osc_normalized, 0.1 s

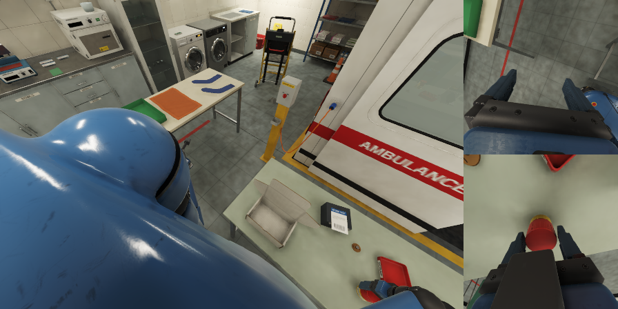R 406 -447 57, 1 0 -100, -13 -99 0, 66. L 273 549 247, 25 44 -86, 18 -90 -41, 94. Base. Camera 87 48 920, 46 39 -80, 65 -76 0

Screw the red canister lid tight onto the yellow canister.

[0.000, 0.000, 0.000, -0.004, 0.005, 0.355, -0.40, 0.000, 0.000, 0.000, 0.000, 0.000, 0.000, -1.00, 0.000, 0.000, 0.000]
